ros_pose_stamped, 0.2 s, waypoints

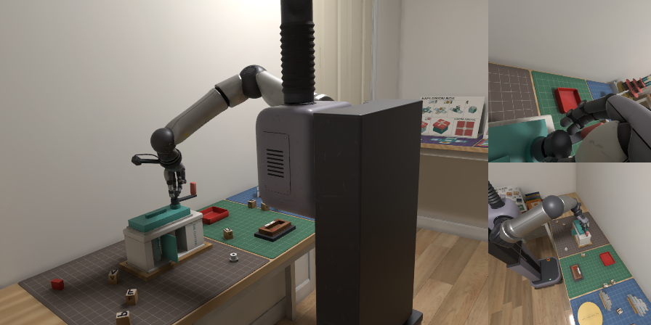R 536 -14 194, 0 1 -100, 63 -78 0, 37, tips 12 14 104, 20 64 105, 5 64 106, -8 34 55. Base. Camera -437 639 552, 69 -68 -23, -71 -70 -5
pose: {position: {x: 0.5359, y: -0.0144, z: 0.1942}, orientation: {x: -0.942, y: -0.335, z: -0.003, w: 0.002}}
gripper: {position: 0.0372}
thumb: {thumb_x: 0.0122, thumb_y: 0.0143, thumb_z: 0.1043}
index: {index_x: 0.0198, index_y: 0.0640, index_z: 0.1055}
middle: {middle_x: 0.0054, middle_y: 0.0643, middle_z: 0.1056}
ring: {ring_x: -0.0081, ring_y: 0.0339, ring_z: 0.0549}
base: {forward: 0.0000, left: 0.0000, turn_left: 0.000}

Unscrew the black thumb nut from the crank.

pose: {position: {x: 0.5330, y: -0.0118, z: 0.1941}, orientation: {x: -0.997, y: 0.079, z: 0.000, w: -0.001}}
gripper: {position: 0.0373}
thumb: {thumb_x: 0.0124, thumb_y: 0.0156, thumb_z: 0.1043}
index: {index_x: 0.0197, index_y: 0.0637, index_z: 0.1055}
middle: {middle_x: 0.0054, middle_y: 0.0649, middle_z: 0.1056}
ring: {ring_x: -0.0081, ring_y: 0.0340, ring_z: 0.0552}
base: {forward: 0.0003, left: 0.0005, turn_left: 0.000}
